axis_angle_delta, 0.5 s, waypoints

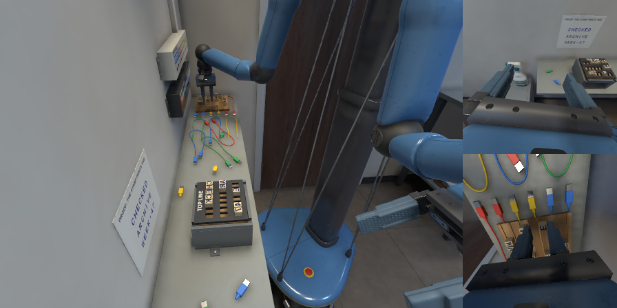R 268 -573 74, 0 1 -100, 94 -35 0, 30. L 402 455 293, 84 -33 -42, -43 -89 -16, 94. Base. Camera 620 515 552, -32 -74 -59, -91 42 -3

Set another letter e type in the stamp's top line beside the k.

right position: 0.3 -0.7 -3.1; rotation: -0.92 0.39 -0.06 0.3
left position: 0.0 0.1 0.0
base: 0.0 0.0 0.0
